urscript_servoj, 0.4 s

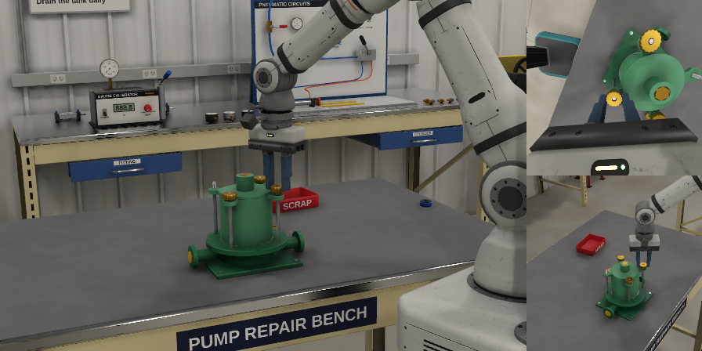R joints -10 23 104 -1 53 -95, 563 87 176, 0 -1 -100, 96 27 0, 28. Torso joints 569. Camera -557 1069 544, 74 -63 -23, -65 -76 -2
servoj([-0.1799, 0.4010, 1.8085, -0.0166, 0.9320, -1.6512])
rq_move(190)
set_torso([0.569])

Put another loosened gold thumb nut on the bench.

servoj([-0.1837, 0.3965, 1.8051, -0.0048, 0.9362, -2.6162])
rq_move(213)
